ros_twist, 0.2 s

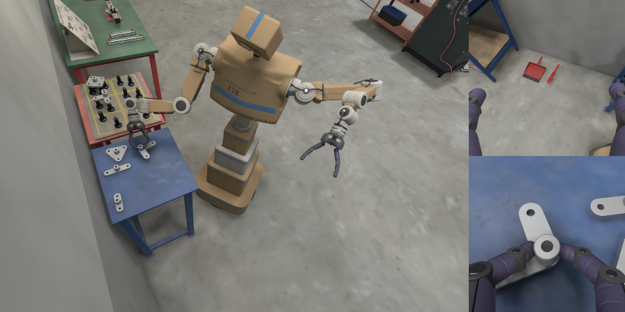R 485 -417 48, 51 47 -72, 68 -73 0, 18, tips 0 -17 145, 0 17 146. L 368 454 368, 78 -7 -63, -15 -99 -7, 126, tips 0 75 146, 0 -74 147. Base. Camera 1045 257 1171, -56 -14 -82, -41 90 12

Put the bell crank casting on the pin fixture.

right_twist: {linear: {x: 0.018, y: -0.032, z: 0.206}, angular: {x: -0.02, y: 0.00, z: -0.12}}
right_gripper: {position: 0.003}
right_thumb: {thumb_x: 0.000, thumb_y: 0.000, thumb_z: 0.000}
right_index: {index_x: 0.000, index_y: 0.000, index_z: 0.000}
left_twist: {linear: {x: 0.000, y: 0.000, z: 0.000}, angular: {x: 0.00, y: 0.00, z: 0.00}}
left_gripper: {position: 0.126}
left_thumb: {thumb_x: 0.000, thumb_y: 0.000, thumb_z: 0.000}
left_index: {index_x: 0.000, index_y: 0.000, index_z: 0.000}
cmd_vel: {linear: {x: 0.000, y: 0.000}, angular: {z: 0.00}}
